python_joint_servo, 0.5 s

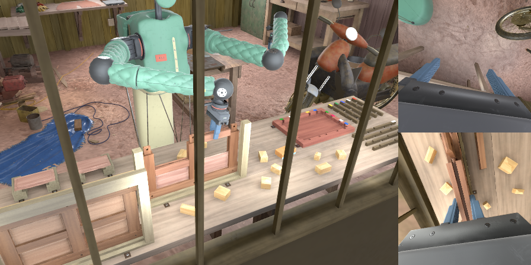R joints 102 30 -103 84 96 -92 -32, 888 -143 257, -1 -16 -99, -100 9 0, 25. L joints 87 15 79 124 86 101 41, 247 768 282, 0 0 -100, 0 100 0, 110. Torso joints 665. Base. Camera 1906 -812 1038, -73 43 -54, 51 86 0
right.servo_j([1.782, 0.528, -1.790, 1.473, 1.668, -1.612, -0.564])
right.gripper.move(0.025)
left.servo_j([1.520, 0.265, 1.385, 2.165, 1.504, 1.769, 0.711])
left.gripper.move(0.110)
torso.move(0.665)
base.move(0.000, 0.000, 0.000)

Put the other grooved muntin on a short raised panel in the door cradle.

right.servo_j([1.753, 0.527, -1.796, 1.474, 1.645, -1.590, -0.560])
right.gripper.move(0.000)
left.servo_j([1.520, 0.264, 1.384, 2.165, 1.504, 1.769, 0.711])
